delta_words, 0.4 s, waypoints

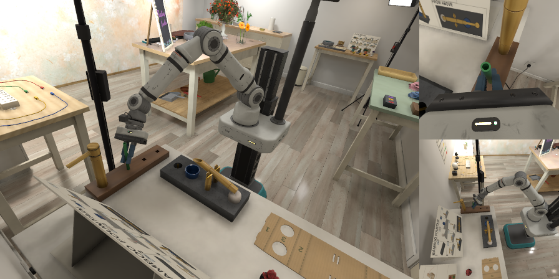R -261 566 639, -11 73 -68, -99 0 15, 10. Base. Camera 647, 6 56 82, 99 -10 0

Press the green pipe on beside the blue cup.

R up 40 tipaway 1 close 10 B500500500
